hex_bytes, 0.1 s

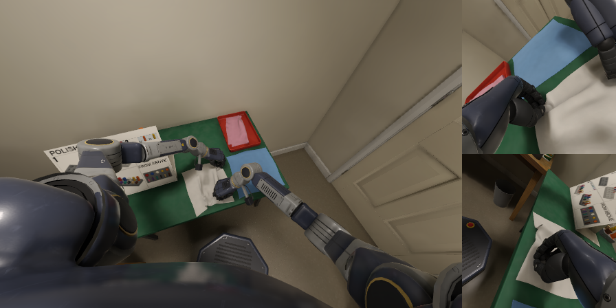R -31 741 244, 0 100 0, -99 0 -17, 2, tips 16 45 120, 20 59 124, 4 65 124, -13 64 121, -28 66 109. L -70 739 419, 1 100 0, -97 1 -23, 0, tips 17 -45 121, 21 -59 125, 4 -55 124, -12 -53 122, -27 -54 109. Base. Head 12 56. Camera 755, 0 83 56, 100 0 0

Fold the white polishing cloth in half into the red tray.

801801807800800800FFF81989B7AB7FF7AD7E18017CF7EF800800800800800800800800800800800800FFF800800800800800800800800800800800800800800800800800800800800
